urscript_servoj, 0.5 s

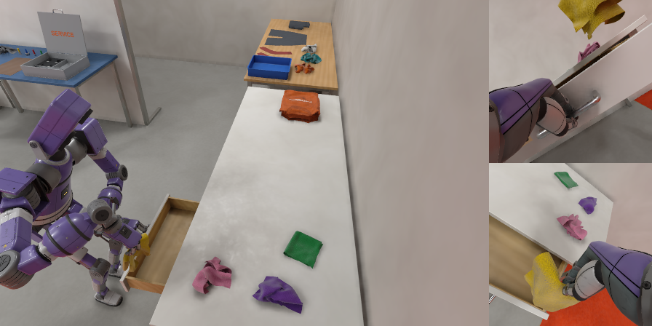R joints 114 59 -71 115 -106 91 -125, 495 -222 976, -26 1 -96, 96 -5 -26, 0, tips 14 36 125, 21 49 125, 8 52 126, -13 47 122. L joints 36 20 -75 111 -59 -78 83, 384 -19 712, 55 0 -83, -83 0 -55, 0, tips 16 -43 123, 22 -53 126, 2 -48 125, -12 -53 122. Torso joints 373. Base. Camera 1027 -752 1956, -13 74 -66, 98 19 2
servoj([1.9947, 1.0355, -1.2433, 2.0004, -1.8446, 1.5952, -2.1741]) # right
rq_move(255) # right
set_thumb([0.014, 0.036, 0.125]) # right
set_index([0.021, 0.049, 0.125]) # right
set_middle([0.008, 0.052, 0.126]) # right
set_ring([-0.013, 0.047, 0.122]) # right
servoj([0.6300, 0.3549, -1.3060, 1.9314, -1.0283, -1.3585, 1.4509]) # left
rq_move(255) # left
set_thumb([0.016, -0.043, 0.123]) # left
set_index([0.022, -0.053, 0.126]) # left
set_middle([0.002, -0.048, 0.125]) # left
set_ring([-0.012, -0.053, 0.122]) # left
set_torso([0.373])
set_base([0.000, 0.000, 0.0000])

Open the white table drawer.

servoj([1.9956, 1.0404, -1.2414, 2.0059, -1.8426, 1.5961, -2.1732]) # right
set_thumb([0.020, 0.074, 0.105]) # right
set_index([0.019, 0.027, 0.114]) # right
set_middle([0.005, 0.038, 0.119]) # right
set_ring([-0.013, 0.048, 0.122]) # right
servoj([0.5929, 0.3524, -1.3205, 1.9768, -1.0373, -1.3928, 1.4217]) # left
set_thumb([0.020, -0.072, 0.107]) # left
set_index([0.019, -0.030, 0.115]) # left
set_middle([0.005, -0.040, 0.120]) # left
set_ring([-0.012, -0.048, 0.119]) # left
set_base([0.000, 0.000, -0.0001])
